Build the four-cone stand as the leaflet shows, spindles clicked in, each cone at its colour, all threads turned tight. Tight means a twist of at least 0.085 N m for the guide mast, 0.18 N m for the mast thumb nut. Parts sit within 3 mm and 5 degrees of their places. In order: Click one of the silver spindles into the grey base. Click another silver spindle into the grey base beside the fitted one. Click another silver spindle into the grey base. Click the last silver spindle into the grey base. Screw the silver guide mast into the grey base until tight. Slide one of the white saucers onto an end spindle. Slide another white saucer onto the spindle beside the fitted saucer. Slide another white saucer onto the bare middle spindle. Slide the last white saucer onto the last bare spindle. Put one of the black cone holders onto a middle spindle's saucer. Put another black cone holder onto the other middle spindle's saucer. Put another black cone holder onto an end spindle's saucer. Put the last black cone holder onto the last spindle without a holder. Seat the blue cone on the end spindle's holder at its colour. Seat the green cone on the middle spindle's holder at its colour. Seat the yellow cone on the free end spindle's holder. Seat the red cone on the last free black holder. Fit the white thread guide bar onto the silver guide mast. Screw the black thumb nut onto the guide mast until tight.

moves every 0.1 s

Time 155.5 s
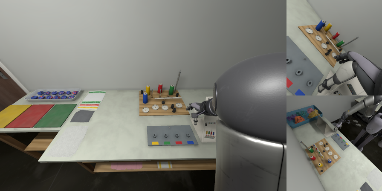C539 R568607335500600500496500600081t513490603i518589604m503590605r489590602e533517269 E498539

R499499500
hold
Ri501500500r500491501
Rm501500500r500464495
Ri502500500m502500500r502447472
Rr502458456
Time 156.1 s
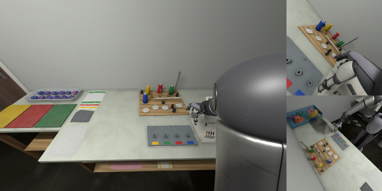C539 R568607336500600500496500600081t513490603i519589604m504590605r489552595e533517269 E498539

Rr502482465
Rr501497483
Rr500499494
Rr500500495
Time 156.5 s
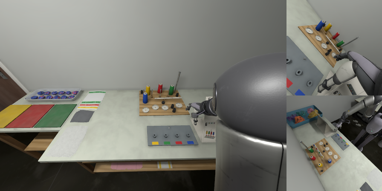C539 R568607336500600500496500600081t513489603i520589604m505590605r492533559e533517269 E498539

B500498503
B499494510
B498488520
B496482530
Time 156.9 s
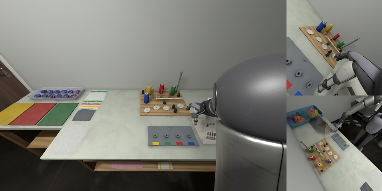C539 R568607336500600500496500600081t513489603i520589604m505590605r491534556e533517269 E498539

R501500499 B495476540
B495471548
B495467556
B495463563
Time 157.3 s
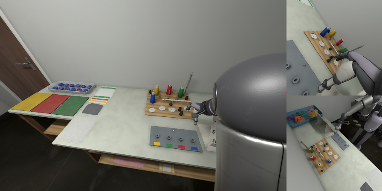C539 R568607336500600500496500600081t513489603i520589604m505590605r491534556e533517270 E498539

B494459569
B494456573
B494455576
B494453578
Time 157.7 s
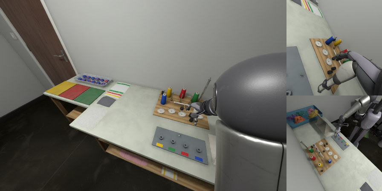C539 R568607336500600500496500600081t513489603i520589604m505590605r491534556e533517270 E498539

B493453580
B493453579
B494454577
B494456574
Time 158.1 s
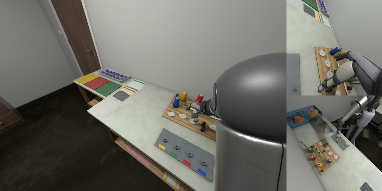C539 R568607336500600500496500600081t513489603i520589604m505590605r491534556e533517270 E498539

B494459569
B495462564
B495466557
B495471550
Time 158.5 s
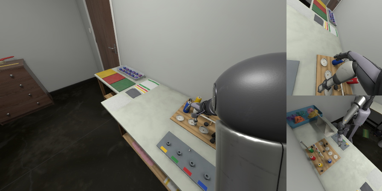C539 R567607335500600500496500600081t513489603i520589604m505590605r491534556e532517269 E498539

B496476541
B497481532
B497487522
B498493512
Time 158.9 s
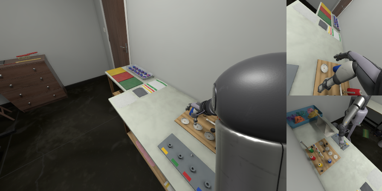C539 R567607335500600500496500600081t513489603i520589604m505590605r491534556e532517269 E498539

hold
hold
hold
hold
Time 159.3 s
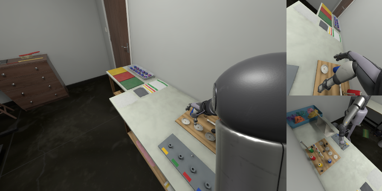C539 R568607335500600500496500600081t513489603i520589604m505590605r491534556e533517269 E498539

hold
hold
hold
E499500
E484503
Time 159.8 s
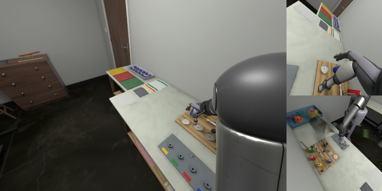C539 R568607336500600500496500600081t513489603i520589604m505590605r491534556e533517269 E498539

E456510
E422517
E394523
E380526
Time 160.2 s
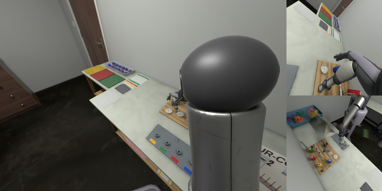C543 R536606350500600500469500595081t513489603i520589604m505590605r491534556e520516277 E482543

E384525
E406520
E440513
hold
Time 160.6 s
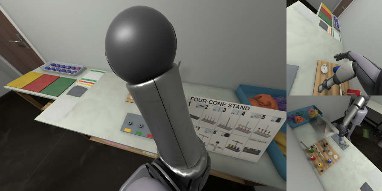C548 R481604355500600500432500573081t513489603i520589604m505590605r491534556e498514282 E457548

hold
hold
hold
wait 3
R498499499
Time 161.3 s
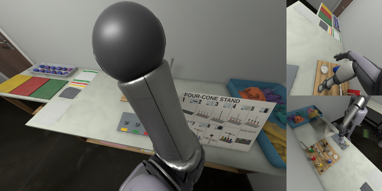C549 R476604354500600500429500570081t513489603i520589604m505590605r491534556e496513282 E455549

R495500499500499502500
R489500498500497505500
R482500498501495508500e506500508
R476499498501493511500e506501510
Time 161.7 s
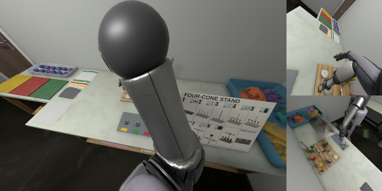C549 R472604354494600500426495567081t513489603i520589604m505590605r491534556e497513283 E455549

R469497497502492515500e508501513
R464494498504491518500
R459489500506492521500
R457484503509493524500e517503520
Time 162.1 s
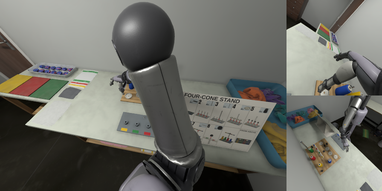C549 R459602354472596503423476559081t513489603i520589604m505590605r491534556e500514288 E455549

R457478506511495527500e519505522
R459472511514499528500e522506524
R463466517516503529500e523507525
R470461523518509529500e524509526
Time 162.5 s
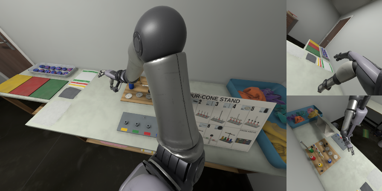C549 R444591359442580517436442551081t513489603i520589604m505590605r491534556e507516296 E455549

R480458529519516527500e525511526
R492458535519523524500e526513525
R505461541517529521500e527514525
R519467544513535516500e527516524
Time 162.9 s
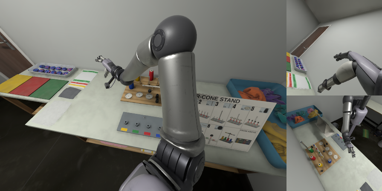C549 R441576373432554550470418549081t513489603i520589604m505590605r491534556e516520305 E455549

R531476545507539510500e528517523
R541487542501542505500e529519521
R549499536494542499500e529520520
R553512528486541495500e528521518
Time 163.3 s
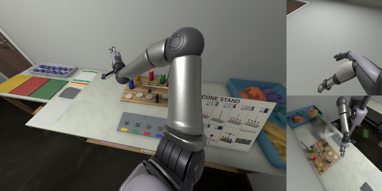C549 R456572388461551577501417555081t513489603i520589604m505590605r491534556e526526312 E455549

R553522519479537491500e526521516
R549530510473532490500e524522514
R541535502468525489500e523523513
R533537494464518491500e521523512
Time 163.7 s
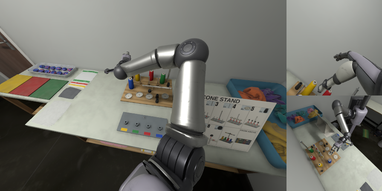C549 R474584392496577564517437576081t513489603i520589604m505590605r491534556e535534318 E455549

R525536489463511493500e519522510
R518532485465506496500e517520508
R511527483468502498500e514519507
R507521482471499500500e513516505
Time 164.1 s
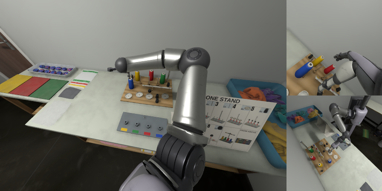C549 R480595386503596528521472594081t513489603i520589604m505590605r491534556e541541321 E455549

R504516483475497501500e511514504
R502512484479496502500e510512503
R501508487484497502500e508510502
R501505491489498502500
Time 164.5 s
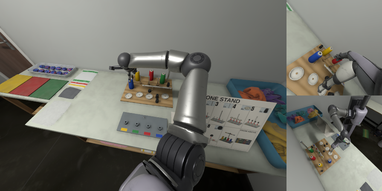C549 R481600380501600504517496598081t513489603i520589604m505590605r491534556e544545322 E455549

R500502495494499501500
R500500497
hold
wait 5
R499498498
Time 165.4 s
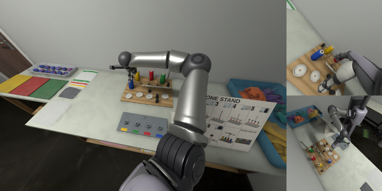C549 R481600379500600500517500599081t513489603i520589604m505590605r491534556e545546322 E455549

hold
hold
hold
R502492507t500502501i500496501m500498500
R505485517t500510501i500487501m500489500
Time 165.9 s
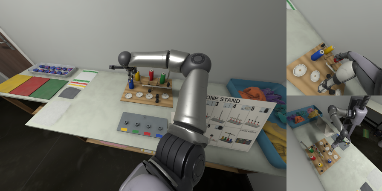C549 R481599379500600500517500599081t513490603i520588605m505589605r491534556e545546322 E455549

R510484534t500511501i500486501m500488500
R514489548t500513500i500489500m500488500
R516501557500500500500t500512500i500490500m500488500
R516515558t500513500i500489500m500488500
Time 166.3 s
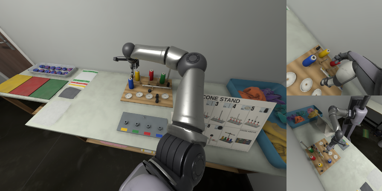C549 R485596394500600499517501599055t513505604i520571606m505574605r491534556e541546324 E455549

R516529554t500514500i500489500m500488500
R515538549t500512500i500488500m500488500
R513545544t500510500i500494500m500489500
R512547539t500503500i500495500m500495500
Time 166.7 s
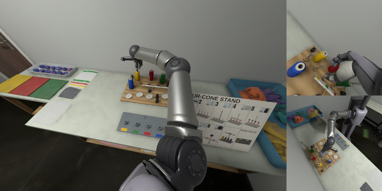C549 R491608412500600499517501599026t513520605i520558606m505558606r491534556e531554328 E455549

R509542529t500503500m500497500
R506533520t500503499i500496499m500498499
R503520510t501511497i499493498m500494498r500500498
Rt500503499i500498499m500498499r500500499
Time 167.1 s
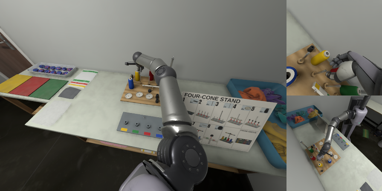C549 R493620421500600499517501599016t513525604i520553605m505554605r491534555e523564330 E455549

Rt500506498i500497499m500497499r500500499
Rt499496502i501504501m500503501r500500501
hold
Ri500503501
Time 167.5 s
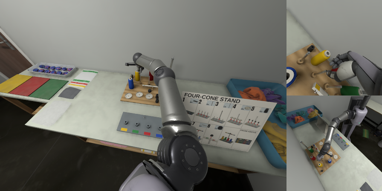C549 R493621421500600500517500599016t512525604i520554605m505554605r491534555e523564331 E455549

Rt500498500
hold
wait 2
R501507498500501500500
R502516498
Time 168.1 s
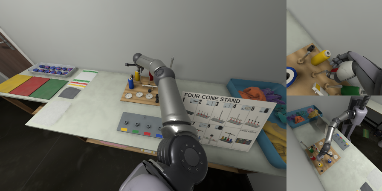C549 R493622421500600500518500598019t512523604i520555605m505555605r491534555e523565331 E455549

R502524498500501500500
R502527499
R501528499
R500528498
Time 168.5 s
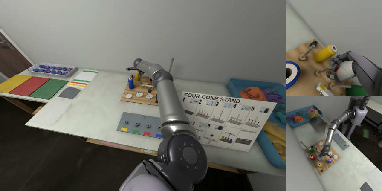C549 R494632421500600500518500598019t512523604i520555605m505555605r491534555e521569331 E455549

R499526498
R500523498
R500515499
hold
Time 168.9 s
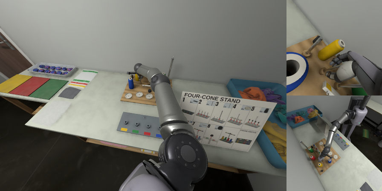C549 R494639421500600500518500598019t512523604i520555605m505555605r491534555e520574331 E455549

hold
Rt500504500i500496500m500496500
R500499498t500505500i500495500
Ri500495500m500495500
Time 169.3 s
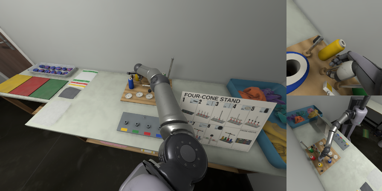C549 R494640421500600500518500598012t512527604i520551605m505552605r491534555e519574331 E455549

Rt500504500i500495500m500495500
Rt500504500i500495500m500495500
Rt500504500i500494500m500495500
Rt500504500i500494500m500495500
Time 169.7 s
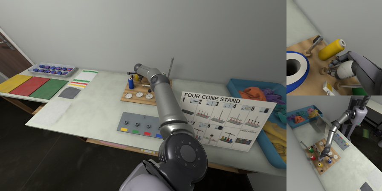C549 R494640421500600500518500598003t512531605i520546606m505546605r491534555e519574331 E455549

Rt500499500i500496500m500495500
Rt501504498i499497498m500499499
Rt501505498r500500498
Rt501508498i499497499m500499499
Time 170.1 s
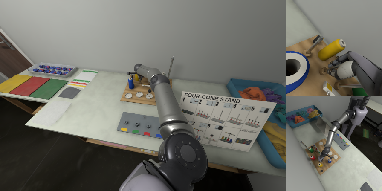C549 R494640421500600500518500598001t512531604i520544605m505545605r491534554e519574331 E455549

Rt501506499r500500497
hold
Rr500501498
hold
hold
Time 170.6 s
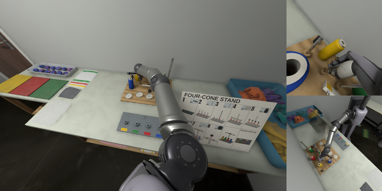C549 R494640421500600500518500598000t512532604i520544606m505545605r491535551e519574331 E455549

R500491499
R500483499
R500478499
R500478498
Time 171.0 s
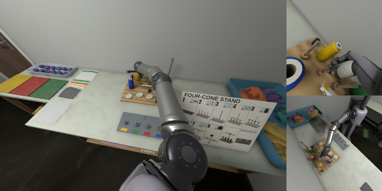C549 R494635421500600500518500598000t512532604i520544606m505545605r491535551e520572331 E455549

R500484498
hold
hold
Rr500500499
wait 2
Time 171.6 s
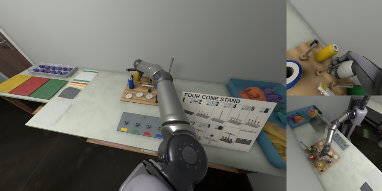C549 R494632421500600500518500598000t512532604i520544606m505545605r491535550e521570331 E455549

R500496499i499496498e499498500
R500490499e499492500
R500481499e500483500
R500476498e500477500
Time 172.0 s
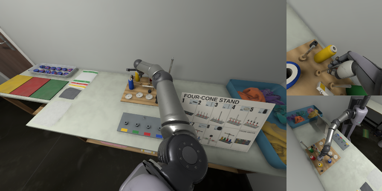C549 R494632421500600500518500598000t512532604i520544605m505545605r491535550e521570331 E455549

R500476498e500477500
R500483498e500484500
hold
hold
